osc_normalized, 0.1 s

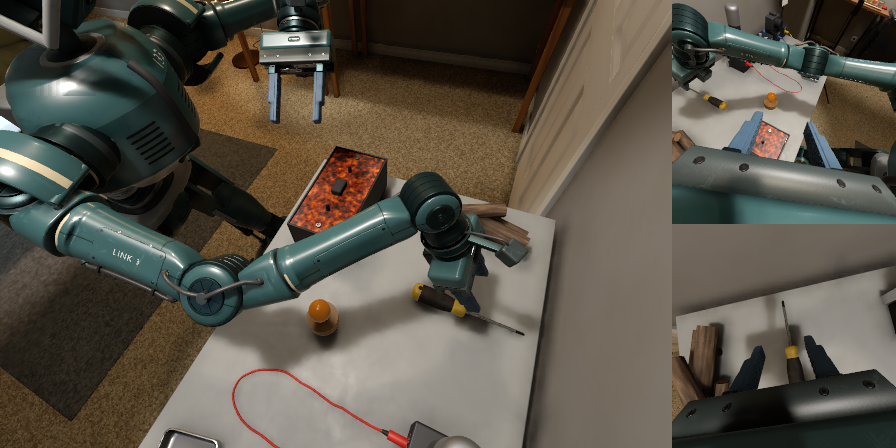R 703 -164 107, 46 -9 -88, -19 -98 0, 55. L 389 -6 300, 8 -81 -58, -100 -10 0, 58. Base. Camera 587 -409 628, -22 52 -82, 97 23 -11

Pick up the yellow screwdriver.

[0.000, 0.001, -0.006, 0.000, 0.000, 0.000, -0.01, 0.000, 0.000, 0.000, 0.000, 0.000, 0.000, -0.05, 0.000, 0.000, 0.000]
